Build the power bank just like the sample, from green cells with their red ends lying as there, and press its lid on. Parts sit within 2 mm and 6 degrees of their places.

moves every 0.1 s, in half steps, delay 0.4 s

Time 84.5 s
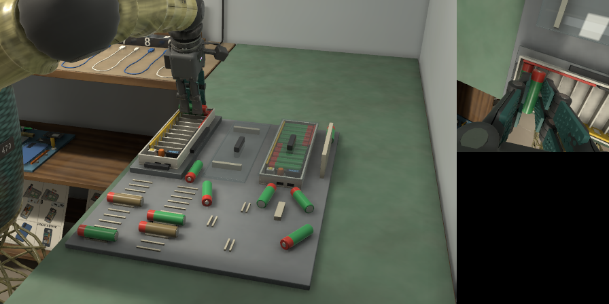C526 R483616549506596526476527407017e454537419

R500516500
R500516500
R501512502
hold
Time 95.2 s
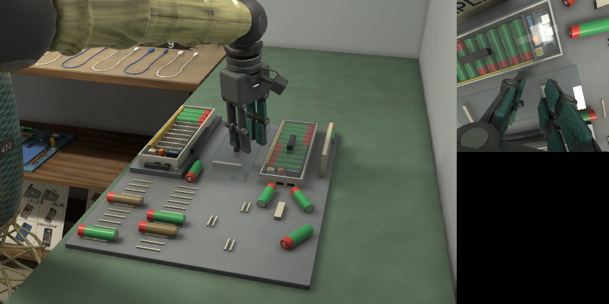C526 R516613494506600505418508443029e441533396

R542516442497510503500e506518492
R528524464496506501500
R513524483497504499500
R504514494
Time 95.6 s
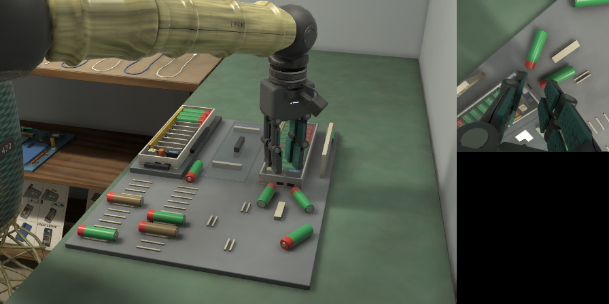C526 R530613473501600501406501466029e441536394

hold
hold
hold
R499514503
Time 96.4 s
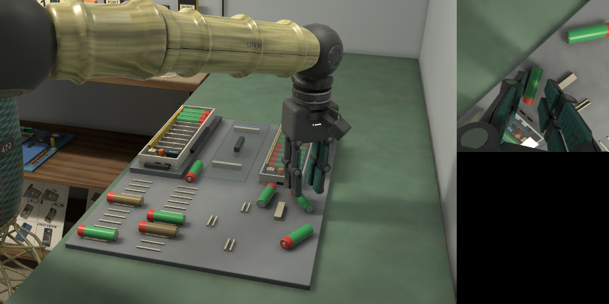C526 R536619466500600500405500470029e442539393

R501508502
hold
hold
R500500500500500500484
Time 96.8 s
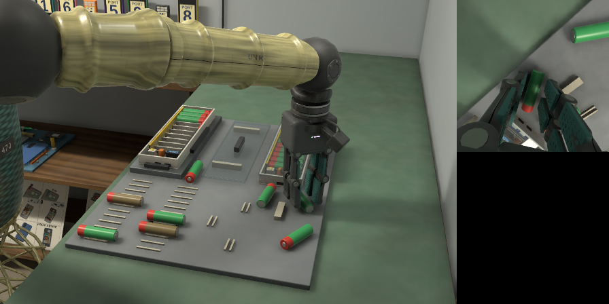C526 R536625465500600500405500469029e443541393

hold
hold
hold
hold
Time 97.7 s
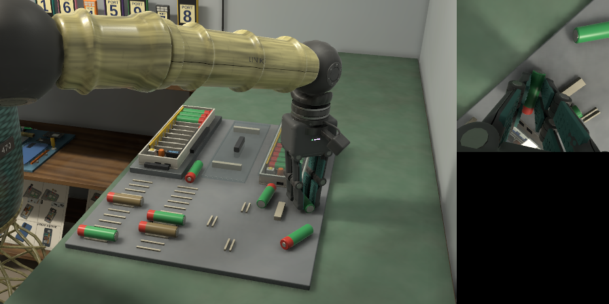C526 R536625466500600500405500469017e443541393

R500500500
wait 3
R499486503500502500500e500500500
R496472506500504500500e496492501
R488458516498508501500e494480508
R478454530499514503500e492470515
R464458550499522504500e493462523
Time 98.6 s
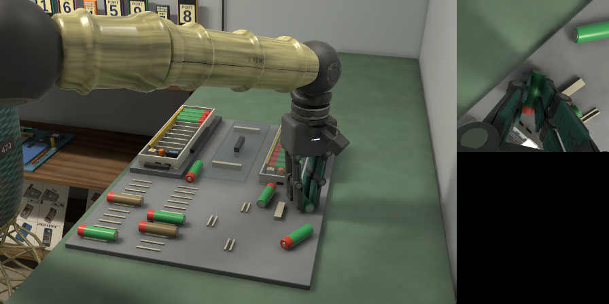C526 R536624466500600500405500470017e443541393

R452468566499532504500e493460530
R443480577500550506500e496458539
R439492583501564510500e497458543
R443498577501572510500e498462540
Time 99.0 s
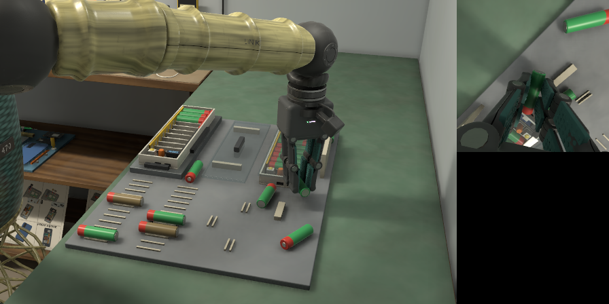C526 R532616470499600500402499478017e441535396

R449500569503574510500
R453500562505574509500
R455498557507574508500
R457498556507574508500e483466520
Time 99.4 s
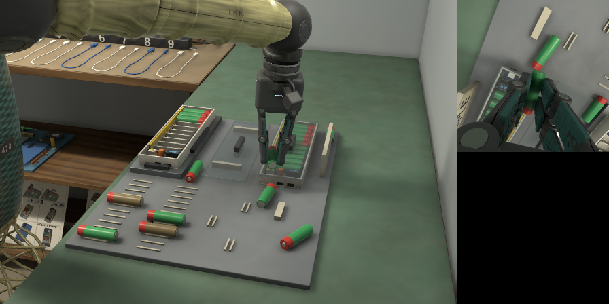C526 R520612487494600501402494518017e441526405

R457500554509574508500e481466519
R455500557510574505500e474458523
R450498560510574505500e466448532
R443498571509574503500e460438546
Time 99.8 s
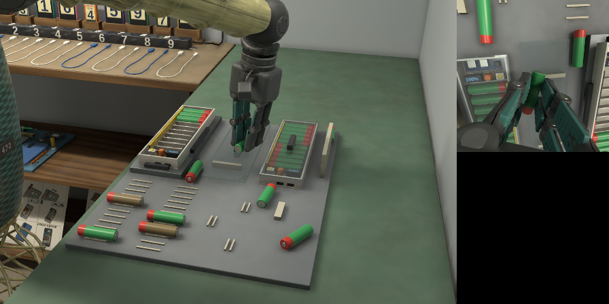C526 R509612501491599508427488567017e438517412

R437500579509572501500
R434500582509560501500
R437498579508548499500
R446502568506532500500
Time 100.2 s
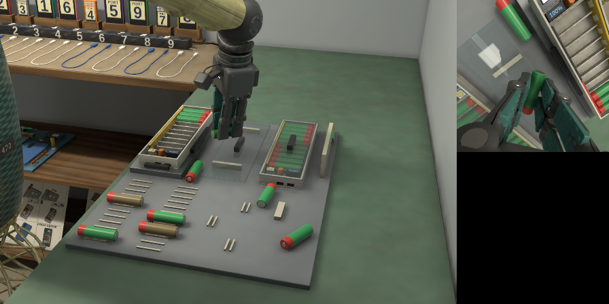C526 R497613516496598521481479596017e431506420

R455504557504520501500e480472555
R472512538502512499500e491486539
R483516520500506500500e498494526
R492510509
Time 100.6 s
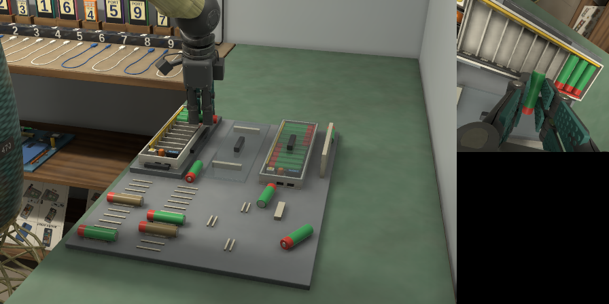C526 R485613531505597525516475595017e421492437

hold
R500500500502500499500
hold
hold
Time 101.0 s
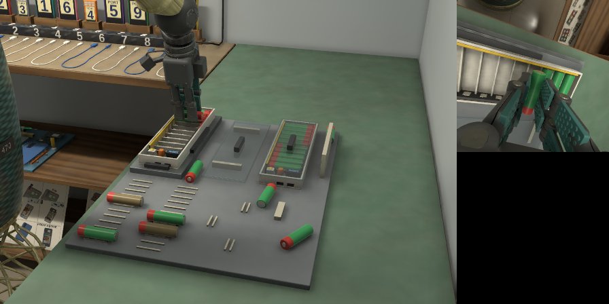C526 R480615538506597525523474594017e420490443

R499502503
R499506503
R498512501
R500514500
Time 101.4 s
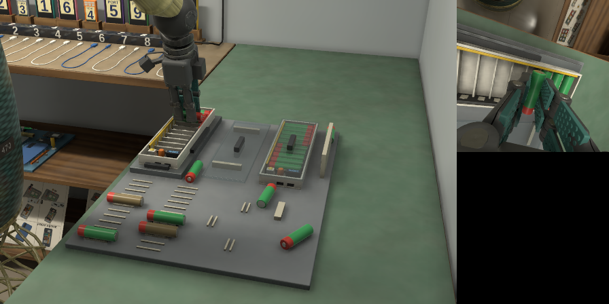C526 R480616539507596526523473593017e420490443

R500514500
R500510500
hold
R500500500
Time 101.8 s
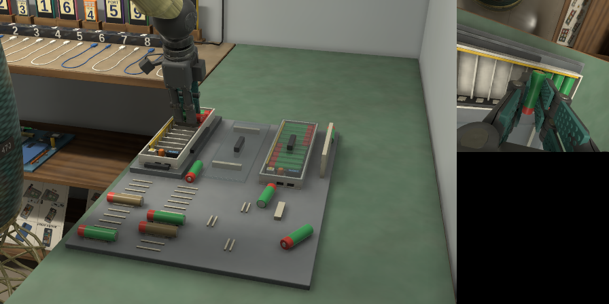C526 R480618539507596526523473593017e421491444

hold
hold
R500500500500502500510
R500500500500502500505
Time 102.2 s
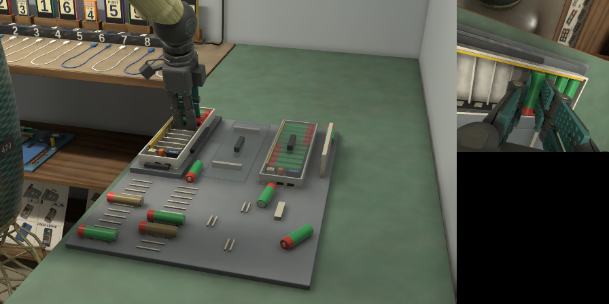C526 R480619539507596526523473593017e422491445

hold
hold
hold
hold
R500486500
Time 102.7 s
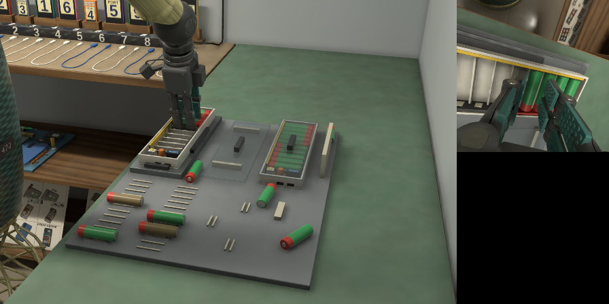C526 R480619539507596526524473593023e421491445

R501472496500498500506
R508466480
R519472460500496500500
R532484437498492501500
R541494419496488501500e512526427
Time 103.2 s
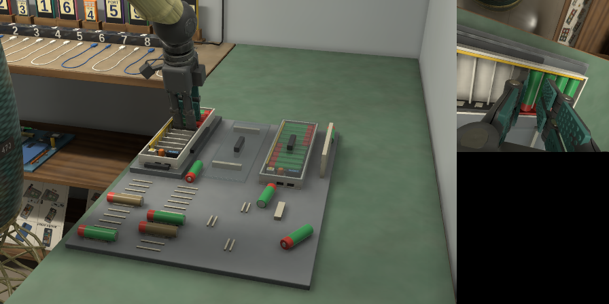C526 R480616538507596526524473593026e420490443

R548498409496484501500e515536417
R551500399494478500500e515540417
R552500395491470499500e515542422
R553500397489464499500e517544429
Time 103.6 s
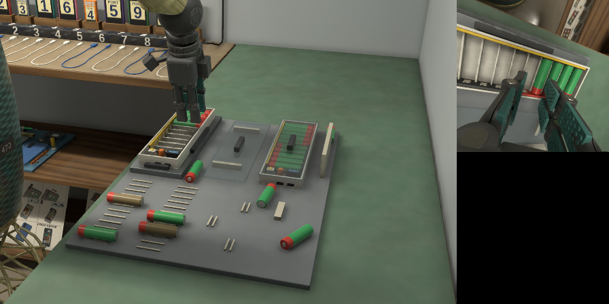C526 R485612528506597526519474595029e420493431

R555500396487458500500e516546438
R557500395485454499500e514544447
R555500396486452496500
R555498396486450496500
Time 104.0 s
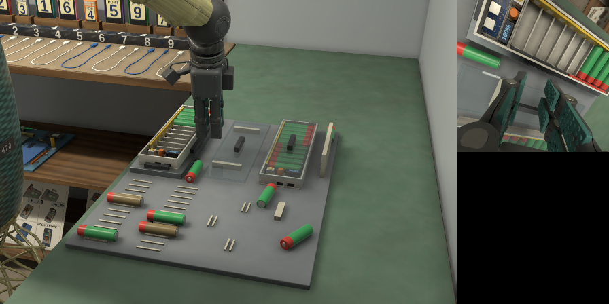C526 R497612503500598521497479598029e423502412

R554498394486452494500
R552500395487458494500e502532460
R553500397489464493500e500534456
R553500397492470494500
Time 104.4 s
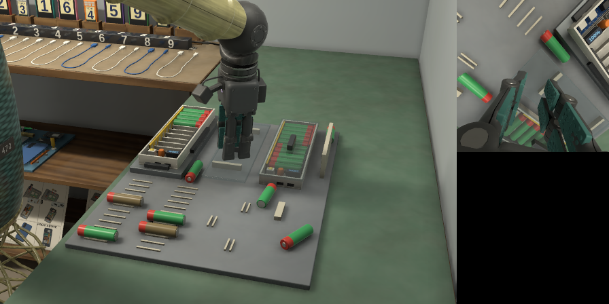C526 R509612479496599511462488592029e426512401

R550500402494478496500
R545502412495484497500
R538512429497488497500
R529522446497492497500e505524482
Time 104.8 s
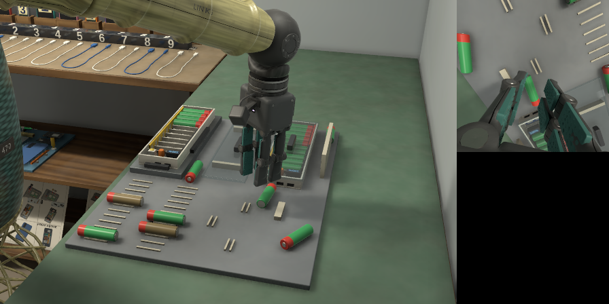C526 R521612456498600503438496578029e426519391

R517528467e506522487
R510524484497498499500
R503514495
hold
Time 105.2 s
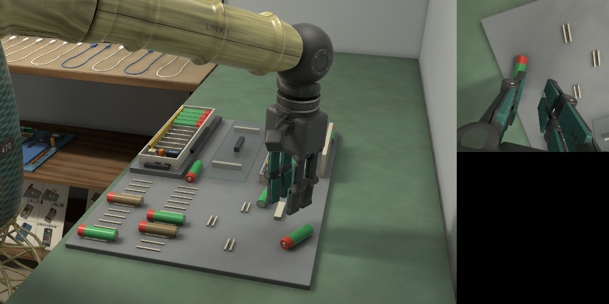C526 R529615439499600501431499572029e426525386

hold
hold
R501512502
R501524502
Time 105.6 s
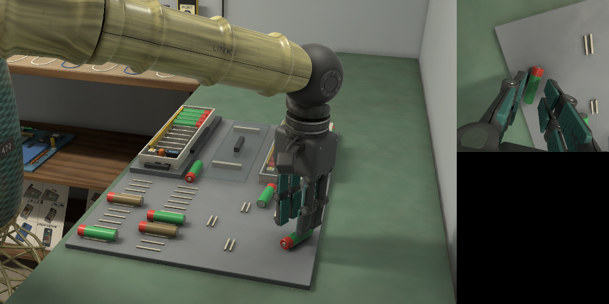C526 R530619437500600500430500571029e427527385

R501526502
R500520500
R498512501
R498508501
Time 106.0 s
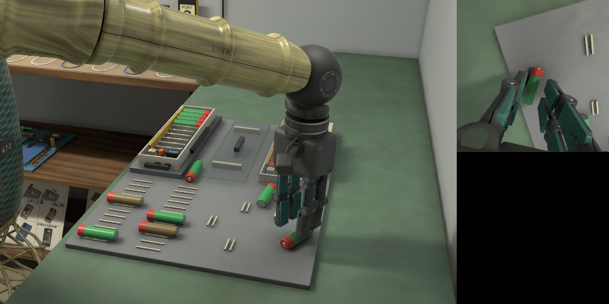C526 R530620437500600500430500571029e428527385

R500504500
hold
R501500502500500500484
hold
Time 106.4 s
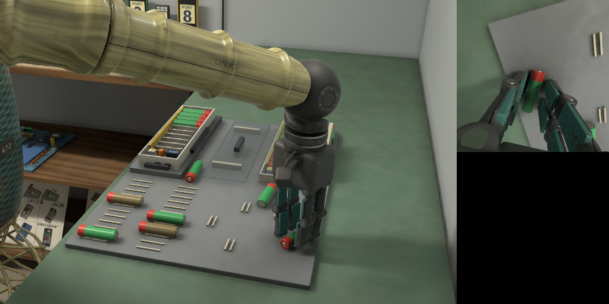C526 R530625437500600500430500571029e429528385

hold
R500498500
hold
R500498500500500500493
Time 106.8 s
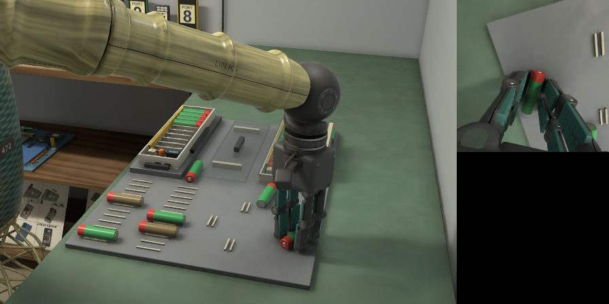C526 R530625437500600500430500571018e429528385

R500500500500500500504
hold
hold
hold
hold
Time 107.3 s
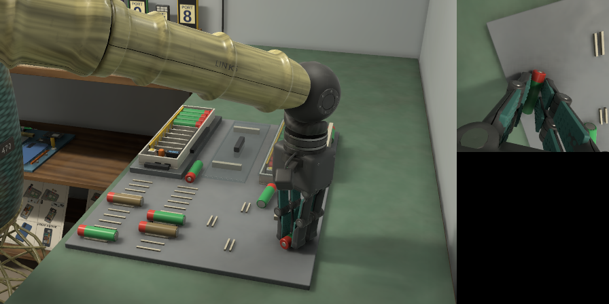C526 R530625437500600500430500571017e429528385

R499484503500498500500
R496468508499496498500e493490498
R488456523499492498500e488482502
R479454540497486499500e489476510
R468460563497478499500e490474516
R456468584497470499500e492472520
R446482599497456497500e496476520
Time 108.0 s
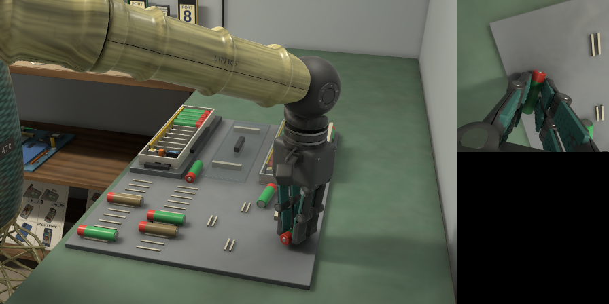C526 R529620438500600500428500570017e427526385

R442494607498440494500e501484516
R445500602498430492500e503494510
R448500593499424492500e504502505
R452500585501422491500e506510498
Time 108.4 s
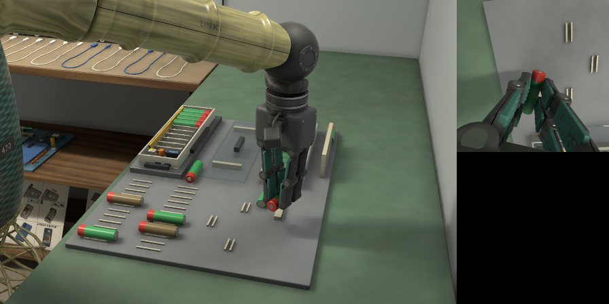C526 R520612456503600498413504550017e425520389

R455500582503422491500e508516493
R456500579503422491500e511520490
R456500577506422492500e515526489
R456500579506422492500e520532491
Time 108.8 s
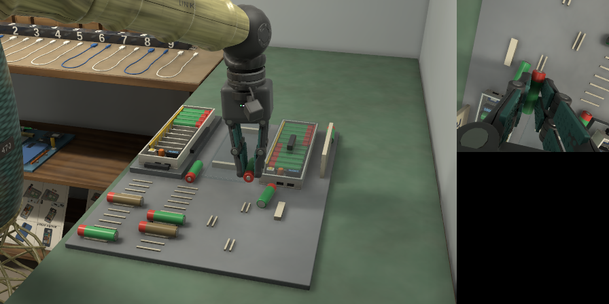C526 R510613475510600499401510503017e426520391

R454502584508422493500e526536496
R449502596509424495500e534536508
R445500604509430495500e541532522
R447500603507444496500e543524535
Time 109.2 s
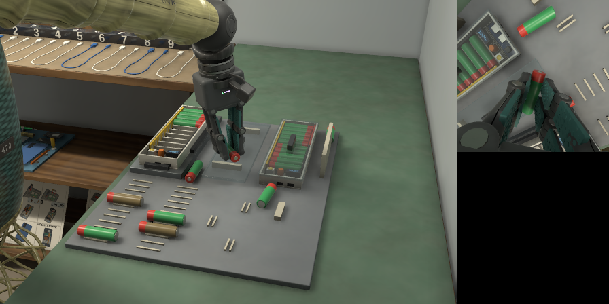C526 R499612495515598510421518441017e430524390

R448502599506460498500e540514546
R456504584504472501500e534508548
R465506568504482501500e528504541
R477512545503490501500e522506529
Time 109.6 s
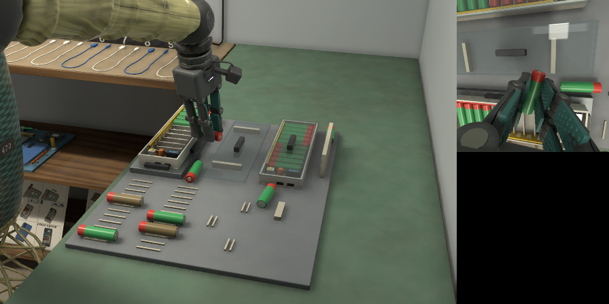C526 R489613514511597520457523413017e438530395

R485518526503494501500
R494512513
hold
hold
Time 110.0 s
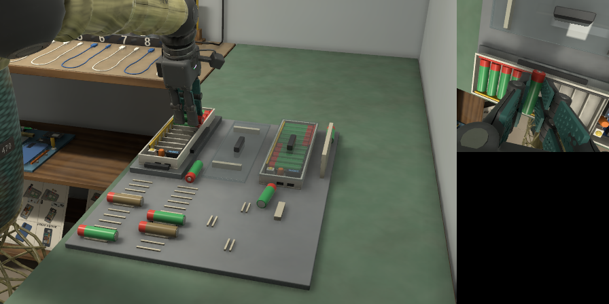C526 R480614531507597525475526407017e444531404

hold
hold
hold
R499500498
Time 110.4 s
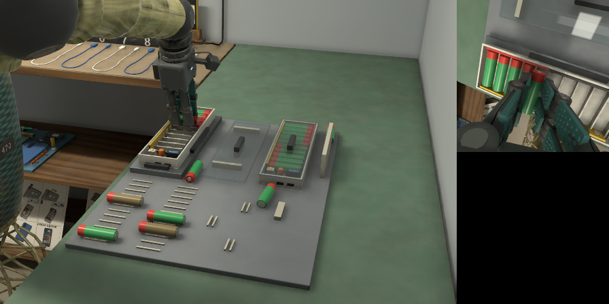C526 R479616533506596526476526407017e445532405

hold
R502500499
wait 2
R500502500
R501504502
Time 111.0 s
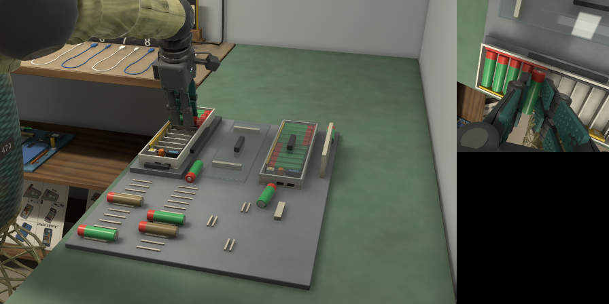C526 R479616533506596526476526407017e445532405

R501510502498500501500
R500514500
R500514500
R500510500
hold
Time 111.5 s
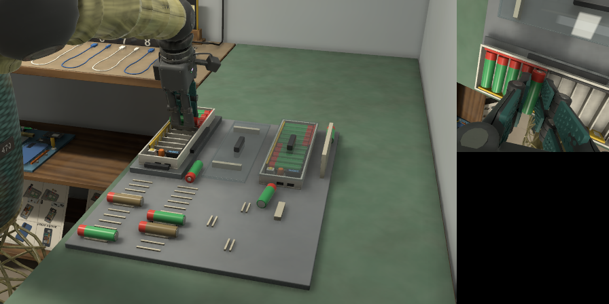C526 R479617533506596525476526406017e446532406

R498500501500500500510
R498498501500500500505
hold
hold
